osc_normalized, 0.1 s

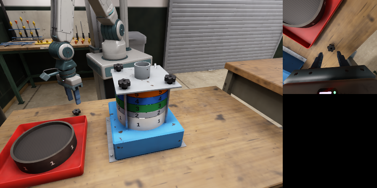R 278 -314 89, 0 0 -100, -92 -39 0, 47. Base. Camera 943 -386 461, -72 48 -50, 55 83 1

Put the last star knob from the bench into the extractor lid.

[-0.010, -0.002, -0.059, 0.002, 0.000, 0.089, 0.15, 0.000, 0.000, 0.000]
